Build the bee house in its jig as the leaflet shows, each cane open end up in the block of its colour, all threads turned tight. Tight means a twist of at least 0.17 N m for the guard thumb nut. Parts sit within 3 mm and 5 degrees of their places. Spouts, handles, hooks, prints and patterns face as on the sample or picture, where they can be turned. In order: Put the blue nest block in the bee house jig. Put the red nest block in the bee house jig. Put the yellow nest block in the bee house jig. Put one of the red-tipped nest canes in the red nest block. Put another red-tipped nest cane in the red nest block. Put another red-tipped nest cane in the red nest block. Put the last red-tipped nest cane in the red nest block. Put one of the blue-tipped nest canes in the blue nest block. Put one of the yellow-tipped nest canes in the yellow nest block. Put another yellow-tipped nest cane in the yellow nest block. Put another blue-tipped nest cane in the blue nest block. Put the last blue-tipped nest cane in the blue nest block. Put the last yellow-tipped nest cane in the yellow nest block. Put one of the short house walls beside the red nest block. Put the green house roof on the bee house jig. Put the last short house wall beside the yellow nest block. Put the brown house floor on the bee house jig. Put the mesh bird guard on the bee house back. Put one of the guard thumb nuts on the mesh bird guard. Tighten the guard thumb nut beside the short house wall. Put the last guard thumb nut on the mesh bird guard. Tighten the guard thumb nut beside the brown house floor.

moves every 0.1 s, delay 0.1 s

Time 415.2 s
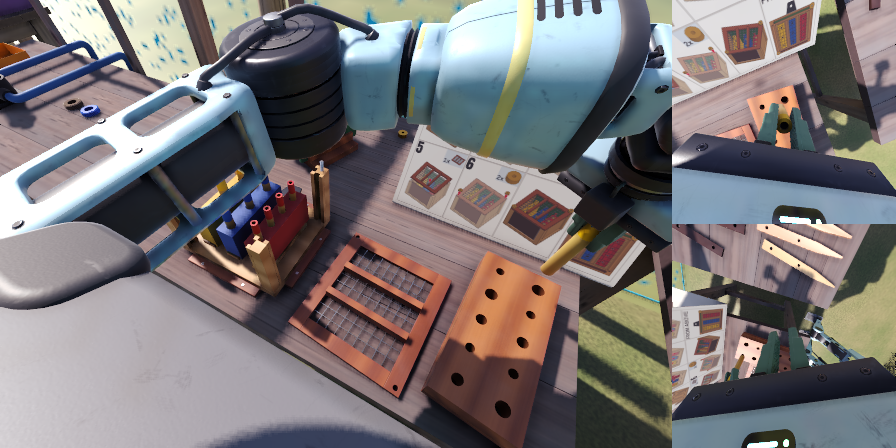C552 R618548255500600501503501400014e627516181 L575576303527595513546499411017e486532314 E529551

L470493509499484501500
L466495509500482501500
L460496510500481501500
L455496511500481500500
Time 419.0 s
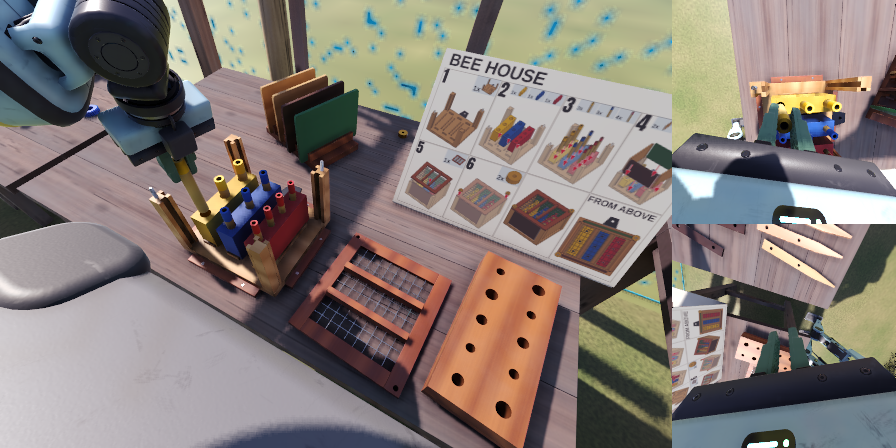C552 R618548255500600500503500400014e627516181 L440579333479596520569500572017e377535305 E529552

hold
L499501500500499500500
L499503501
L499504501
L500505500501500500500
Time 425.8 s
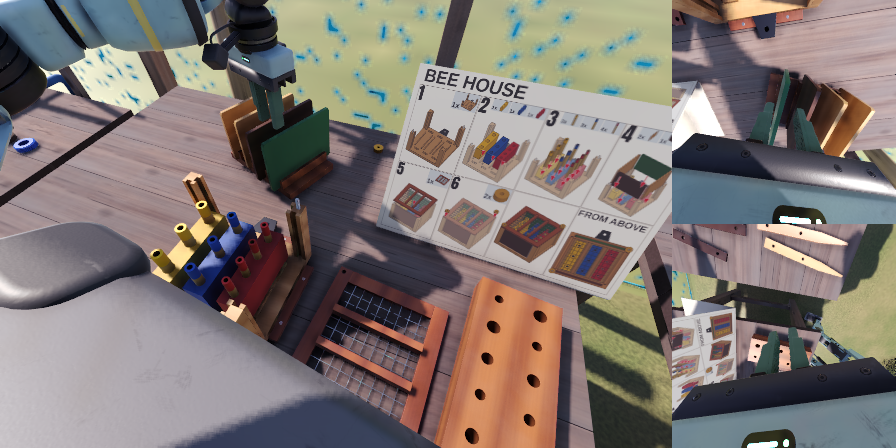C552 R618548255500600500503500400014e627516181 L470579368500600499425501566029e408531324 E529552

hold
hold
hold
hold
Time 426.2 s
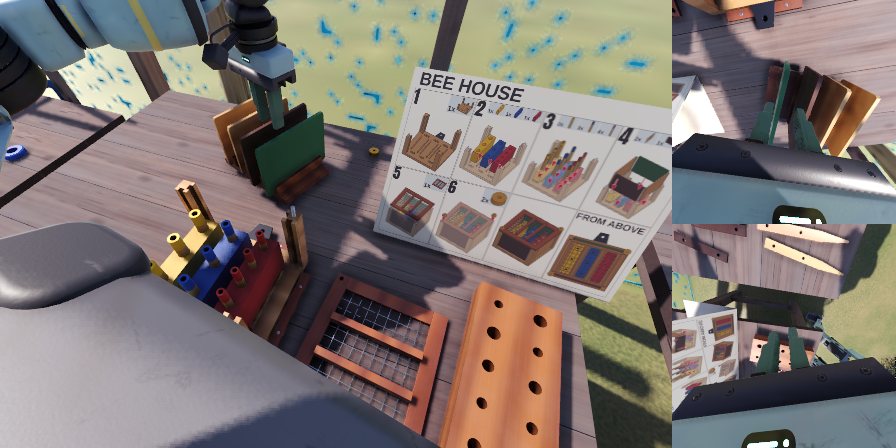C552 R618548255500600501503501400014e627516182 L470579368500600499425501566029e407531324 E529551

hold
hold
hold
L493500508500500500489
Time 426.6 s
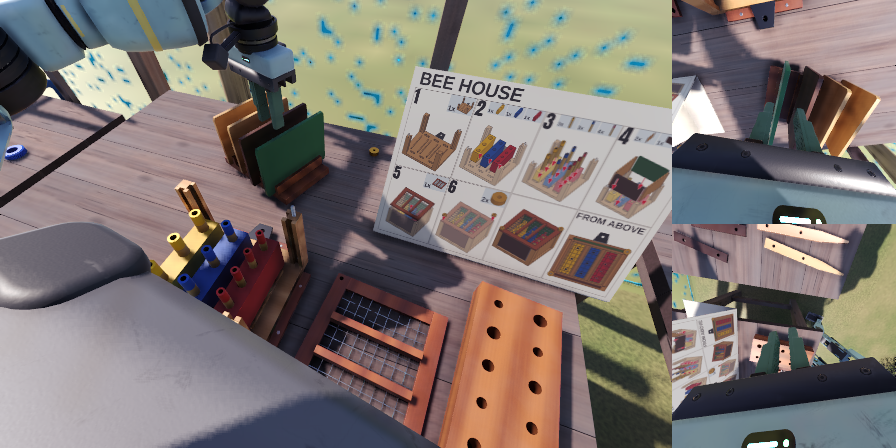C552 R618548255500600500503500400014e627516181 L470579368500600499425501566029e407531324 E529552

L485500518
L477500527
L472499533
L470499535
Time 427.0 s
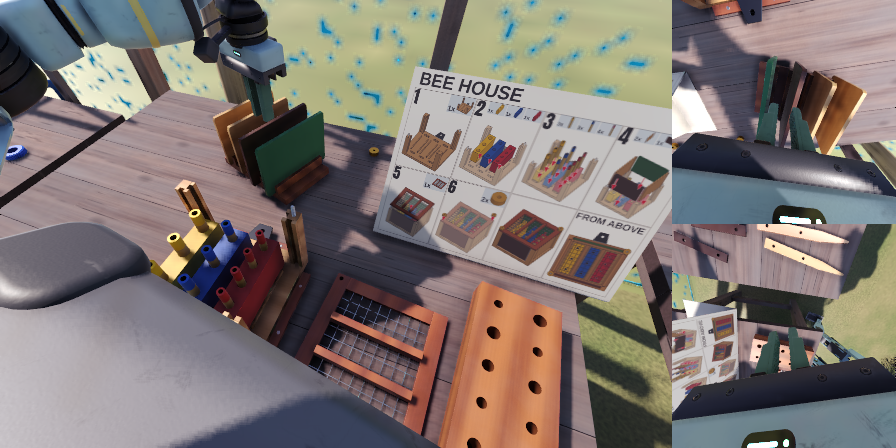C552 R618548255500600500503500400014e627516181 L464579375500600499425501566018e407532324 E529552

L471499534
L474501531501499500500e511496505
L477502527
L483505520
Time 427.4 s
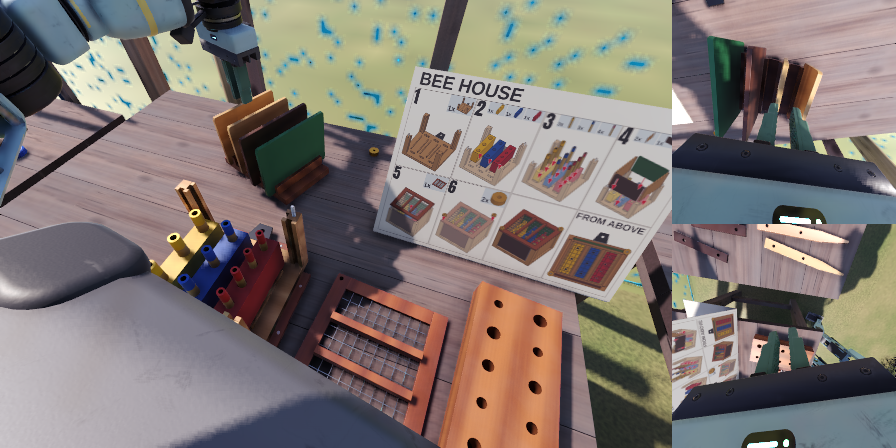C552 R618548255500600500503500400014e627516181 L450579391501600499425501566018e412531326 E529552

L490509513
L496510507
L498509502500500501500
L499506500
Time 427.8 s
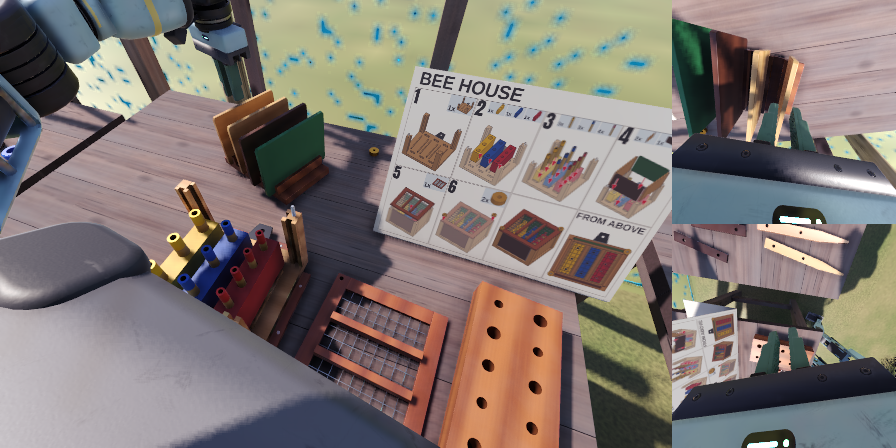C552 R618548255500600500503500400014e627516181 L446582396501600500425501566018e414533326 E529552

hold
L501501500
hold
hold
hold
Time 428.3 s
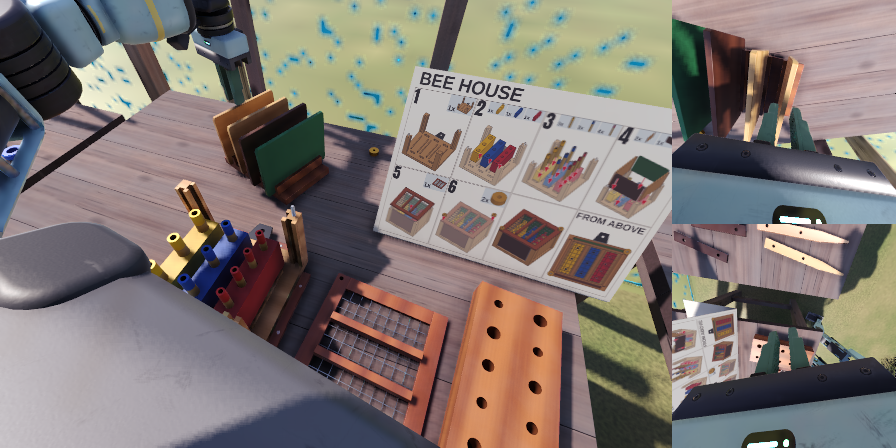C552 R618548255500600500503500400014e627516181 L446584396500600500425500566018e414534327 E529552

hold
L499505499
L498512498
L498519498
L500523499
L501523500
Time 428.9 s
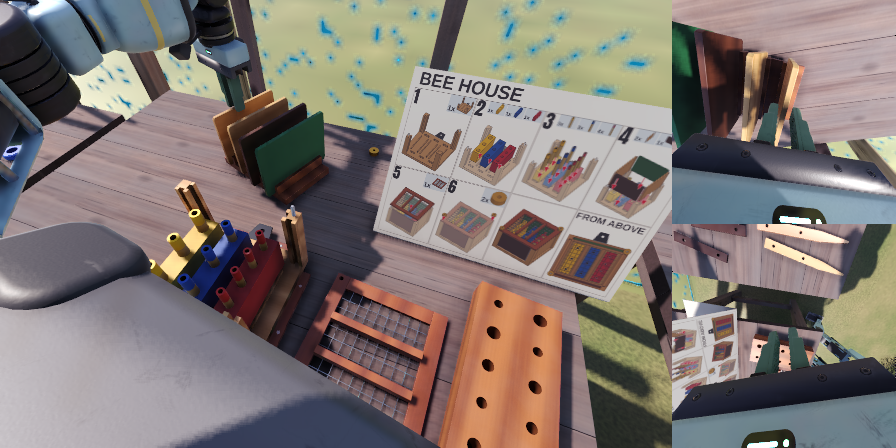C552 R618548255500600500503500400014e627516181 L446589396500600500425500566018e413536326 E529552

L500520501
L499512501
L500504500
hold
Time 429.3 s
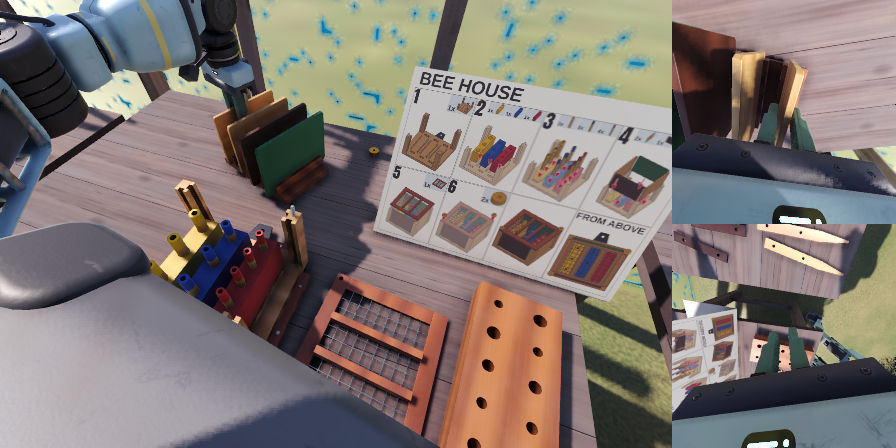C552 R618548255500600500503500400014e627516181 L446597396500600500425500566018e413539326 E529552

hold
L500500500500500500482
hold
hold
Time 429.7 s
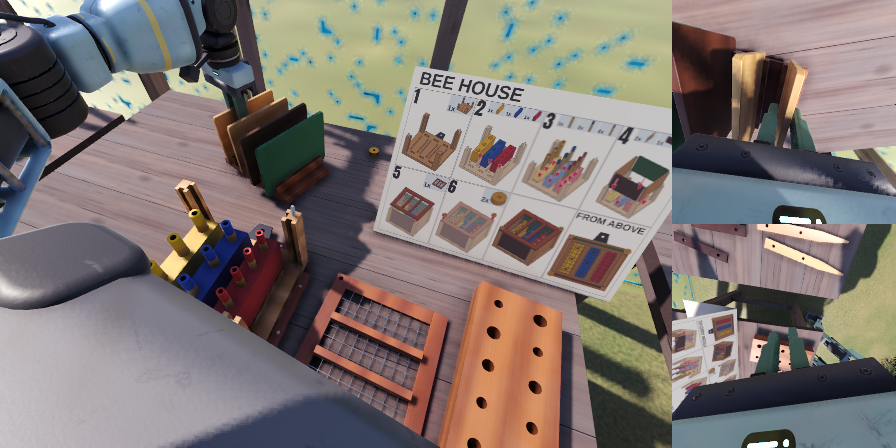C552 R618548255500600500503500400014e627516181 L446597396500600500425500566014e413539327 E529552

hold
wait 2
L500498500
L500486500
L500470500
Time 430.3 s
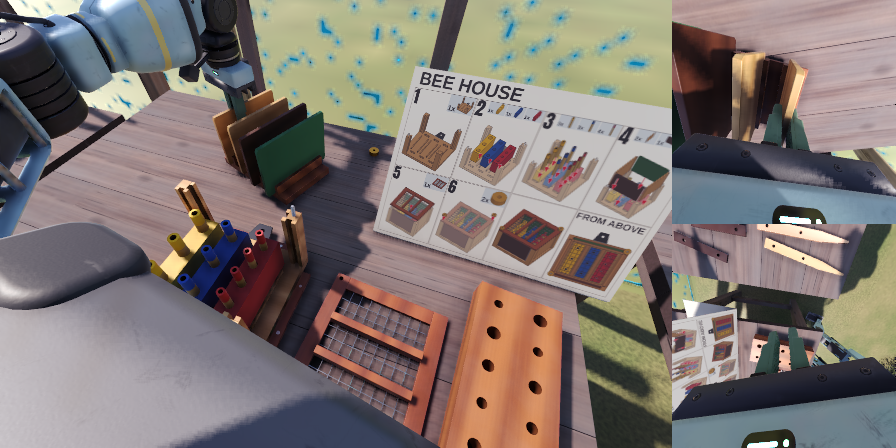C552 R618548255500600500503500400014e627516181 L446596396500600499425500566008e413539326 E529552

L500456500e502478498
L500448499
L501444497
L502449494500501500500
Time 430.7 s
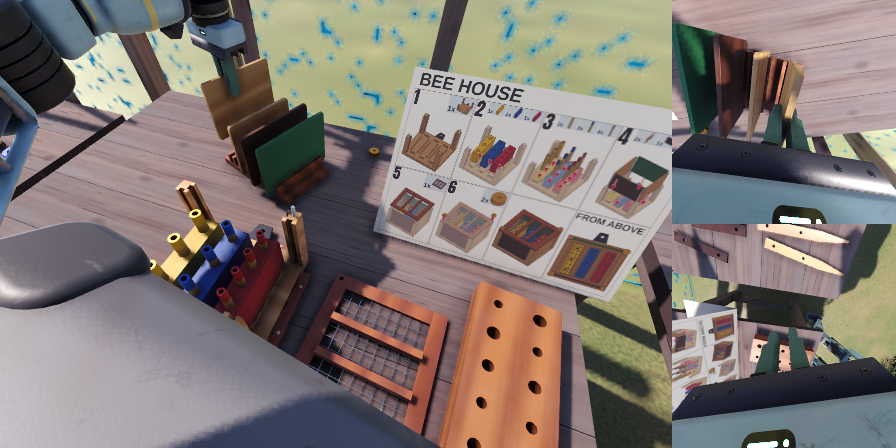C552 R618548255500600500503500400014e627516181 L446574395500600500425500566008e414529326 E529551

L504463488500506500500
L505479483500511500500
L505489482499515500500
L505493483499518500500
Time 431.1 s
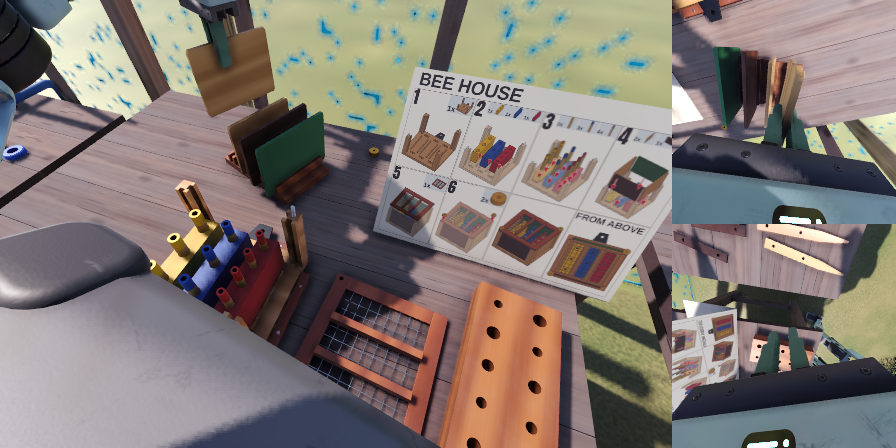C552 R618548255500600500503500400014e627516181 L448562389500600500435500576008e411525324 E529552

L506495482500519500500
L507496481500519499500
L507497480499519499500e488499495
L507497480499519500500e490497495
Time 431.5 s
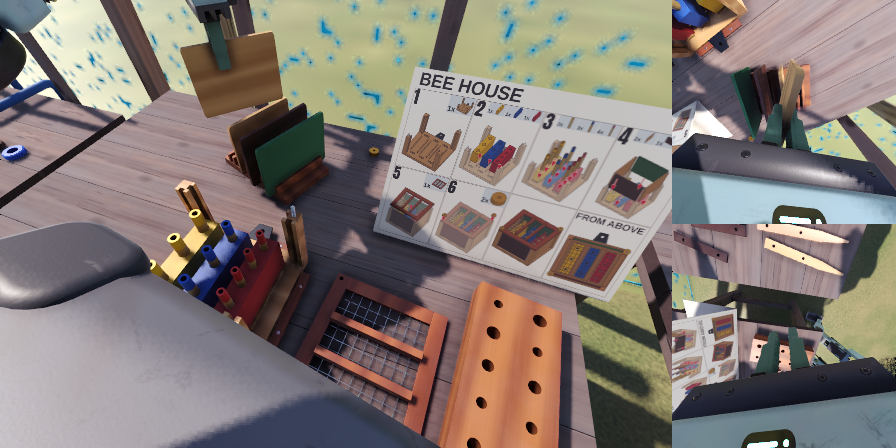C552 R618548255500600500503500400014e627516181 L451561381501600499460501592008e405526322 E529552

L507497479500519500500
L507498478500518500500
L507497478500518500500
L507498478500519500500
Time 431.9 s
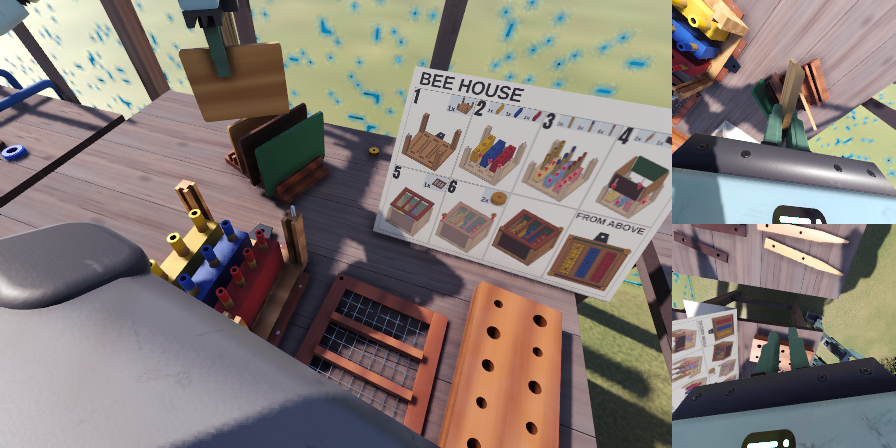C552 R618548255500600500503500400014e627516181 L453559373500600500483500599008e402525321 E529552

L507498478499519500500
L508498479499519500500
L508498479500519500500
L507498478500519500500
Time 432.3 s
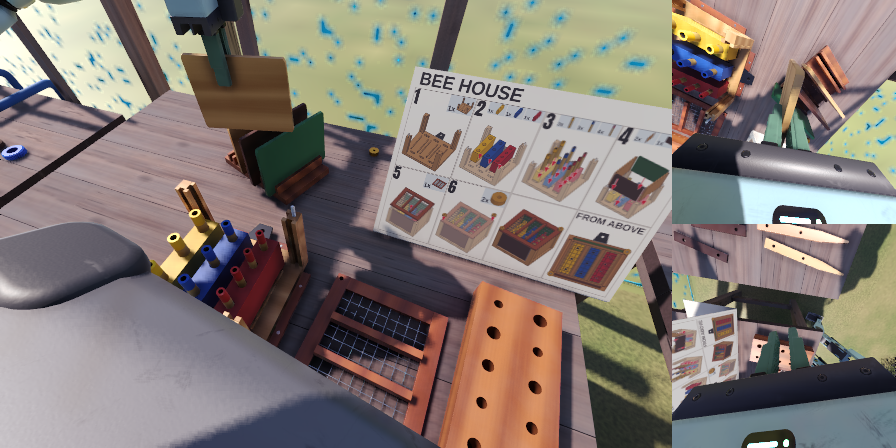C552 R618548255500600500503500400014e627516181 L456558363500600499513501599008e399526319 E529552

L507498478499519499500e494497496
L507498478499518500500
L507497478500518500500
L507498480500517500500
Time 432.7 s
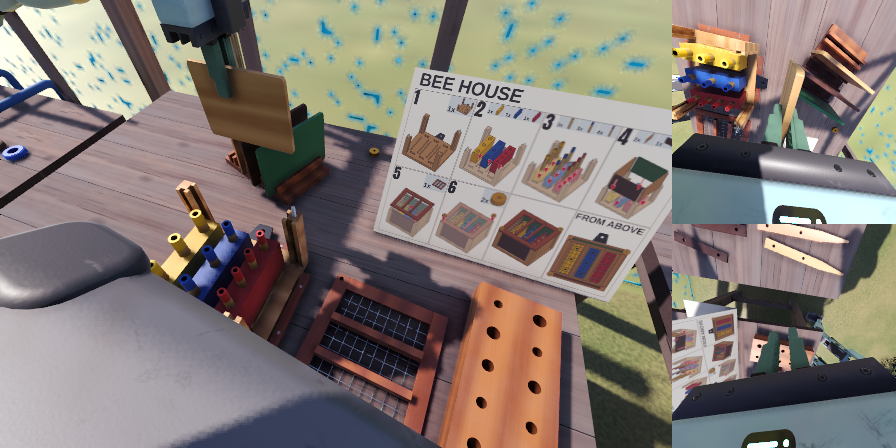C552 R618548255500600500503500400014e627516181 L460558353500600499540501592008e396526318 E529551

L505499487500511500500
hold
hold
hold
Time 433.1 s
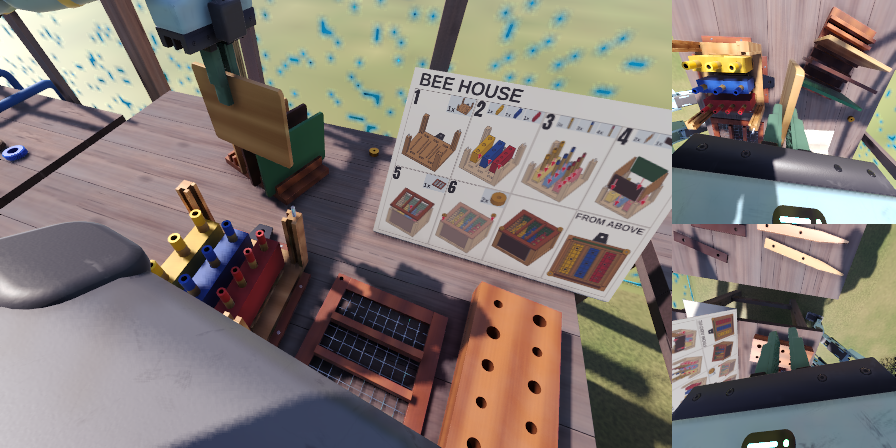C552 R618548255500600500503500400014e627516181 L461557349500600499552501585008e395526317 E529552

Re500505501 L503498491499508499500e500505500
L506497481500516499500
L507497478500519500500
L508496478500519500500
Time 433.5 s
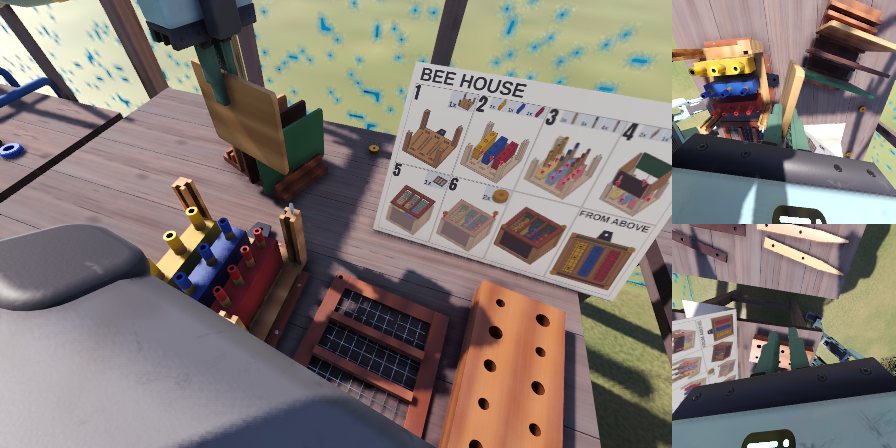C552 R617546254500600500503500400014e627515181 L462555343500600499564500577008e395525317 E529552

L508499478499519500500
L507498478500519500500
L507498478500519500500
L507498478499518500500
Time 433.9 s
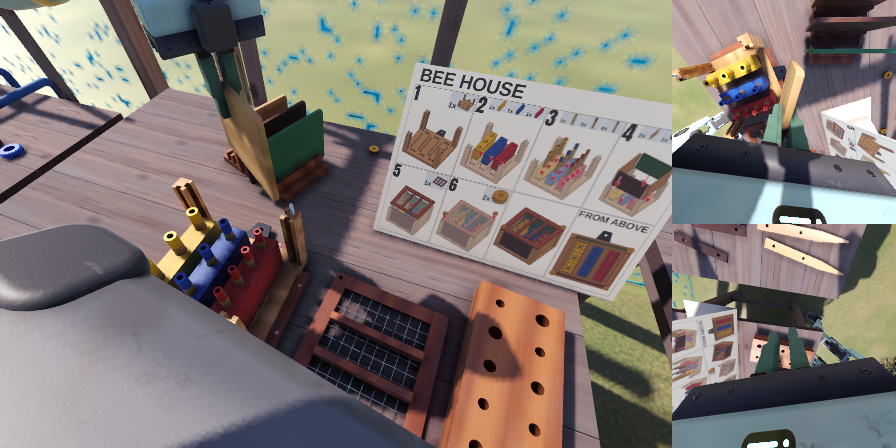C552 R617546254500600500503500400014e627515181 L466554332500600499586500552008e396525317 E529552

L508498478499518500500e502494500
L508498478500519500500e504495501
L507498478500519500500e504498502
L507498478500519500500e505497502
